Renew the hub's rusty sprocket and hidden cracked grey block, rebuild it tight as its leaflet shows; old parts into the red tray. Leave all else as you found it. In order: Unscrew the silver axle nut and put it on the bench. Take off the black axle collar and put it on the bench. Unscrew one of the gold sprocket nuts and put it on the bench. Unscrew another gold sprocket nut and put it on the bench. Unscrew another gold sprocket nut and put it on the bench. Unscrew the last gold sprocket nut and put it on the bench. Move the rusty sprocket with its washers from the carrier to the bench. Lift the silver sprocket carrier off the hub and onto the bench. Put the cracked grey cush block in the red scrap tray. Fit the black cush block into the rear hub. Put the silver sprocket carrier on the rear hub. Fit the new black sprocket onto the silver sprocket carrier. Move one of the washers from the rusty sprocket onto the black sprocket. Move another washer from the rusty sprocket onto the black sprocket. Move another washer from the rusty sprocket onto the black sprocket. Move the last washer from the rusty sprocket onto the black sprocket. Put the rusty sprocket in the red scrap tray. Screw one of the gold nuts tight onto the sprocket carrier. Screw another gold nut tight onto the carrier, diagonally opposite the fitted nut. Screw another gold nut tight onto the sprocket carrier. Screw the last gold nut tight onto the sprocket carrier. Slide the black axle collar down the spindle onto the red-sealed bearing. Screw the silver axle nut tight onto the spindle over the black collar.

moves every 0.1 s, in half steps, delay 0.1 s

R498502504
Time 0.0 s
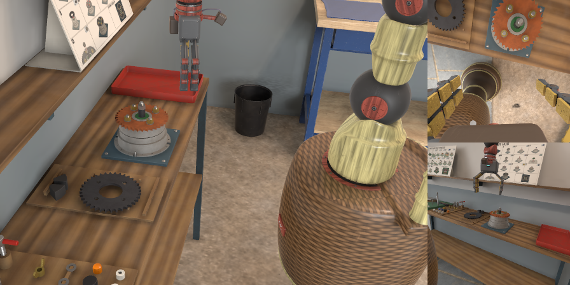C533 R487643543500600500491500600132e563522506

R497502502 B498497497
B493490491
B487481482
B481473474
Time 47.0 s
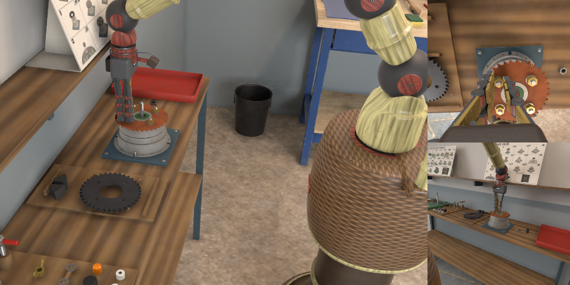C533 R446674549500600500516500599016e533557543

R496504500500412500500
R496504500500396500500
R496504500500398500500
R497504502500398500500
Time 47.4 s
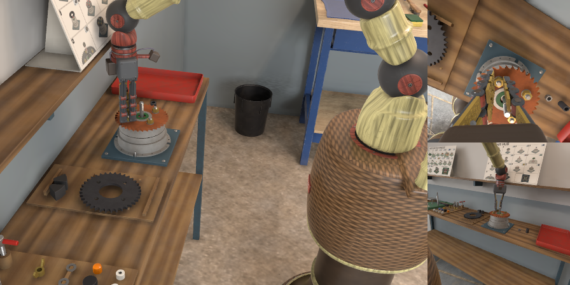C533 R446674548500600500440500580016e533557542

R497504502500396500500
R497504502502396499500
R497504502502396499500
R497504502500396500500
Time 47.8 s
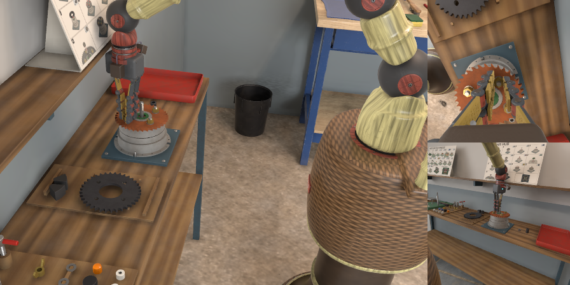C533 R446674548500600500403500524016e534557542

R497504502500404500500
R497504502500440500500
hold
hold
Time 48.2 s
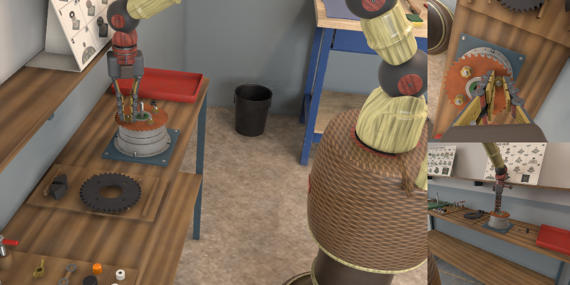C533 R446674548500600500403500478016e534557542

R497504502500500500500
R497504502500500500510
R497504502500500500508
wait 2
R497506502500508500500
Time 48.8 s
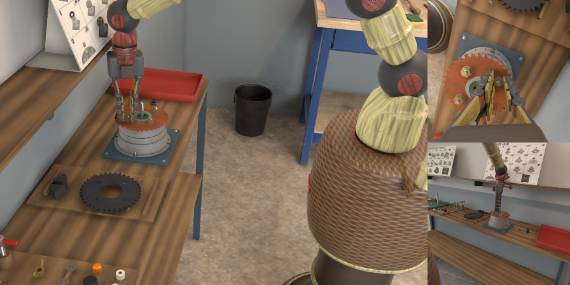C533 R446674548499600500403499478024e534557542

R495506503499548498500
R495504503499592498500
R495504503500612500500
R495504503500614500500
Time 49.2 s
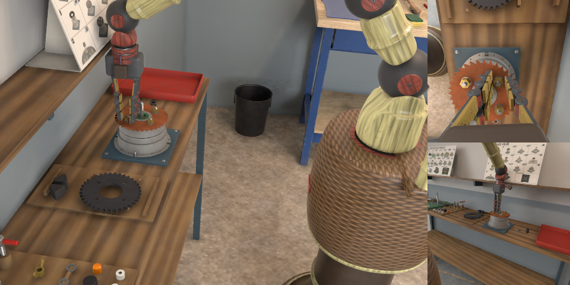C533 R446674548500600500406500534024e534557542

R498504504500614500500
R496504505500616500500
R496504505499616498500
R495504503499616498500
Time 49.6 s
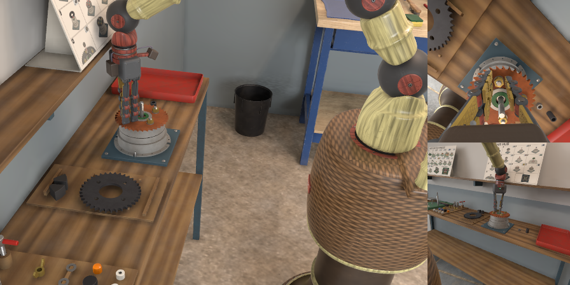C533 R446674548500600500465500594024e533557542

R496506505500614500500
R498504504500614500500
R498504504500616500500
R498504504500616500500
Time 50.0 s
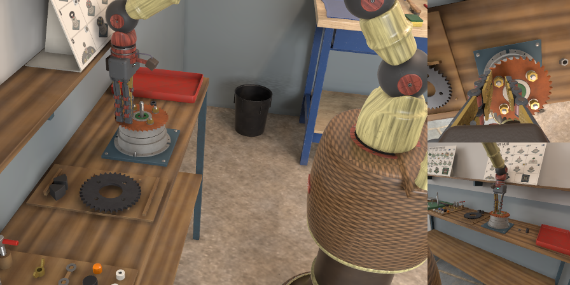C533 R446674549500600500549500587024e533557543

R497504502499614498500
R497504502497614499500
R498504504500616500500
R498504504500616500500
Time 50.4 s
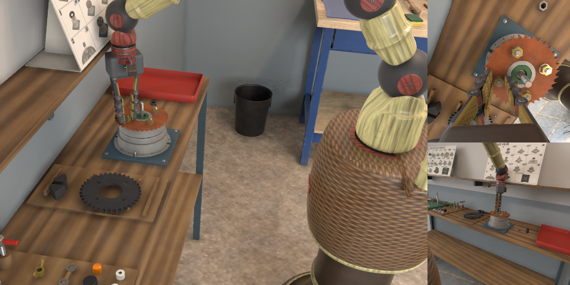C533 R446674549501600500600499508024e533557543

R497504502500614500500
R497504502500606500487
R497504502499568498500
hold
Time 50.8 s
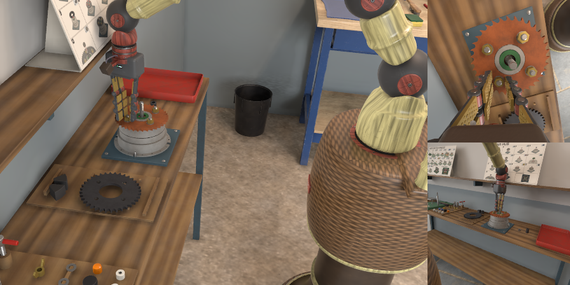C533 R446674549500600499586499449024e533557543

hold
R497504502500492500500
R497504502500452500500
R495504503500408500500
